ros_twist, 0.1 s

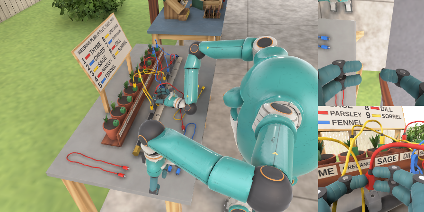R 569 -209 85, 91 -41 0, -41 -91 0, 7, tips 0 -14 129, 12 11 132, -12 10 132. L 371 419 222, 0 0 -100, 0 100 0, 26, tips 0 22 130, 12 -21 131, -12 -21 130. Base. Camera 198 842 933, 25 -72 -65, -96 -25 -8

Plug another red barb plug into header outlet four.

right_twist: {linear: {x: 0.000, y: 0.000, z: -0.011}, angular: {x: -0.11, y: 0.16, z: 0.00}}
right_gripper: {position: 0.000}
right_thumb: {thumb_x: 0.000, thumb_y: 0.000, thumb_z: 0.000}
right_index: {index_x: 0.000, index_y: 0.000, index_z: 0.000}
right_middle: {middle_x: 0.000, middle_y: 0.000, middle_z: 0.000}
left_twist: {linear: {x: 0.000, y: 0.000, z: 0.000}, angular: {x: 0.00, y: 0.00, z: 0.00}}
left_gripper: {position: 0.026}
left_thumb: {thumb_x: 0.000, thumb_y: 0.000, thumb_z: 0.000}
left_index: {index_x: 0.000, index_y: 0.000, index_z: 0.000}
left_middle: {middle_x: 0.000, middle_y: 0.000, middle_z: 0.000}
cmd_vel: {linear: {x: 0.000, y: 0.000}, angular: {z: 0.00}}
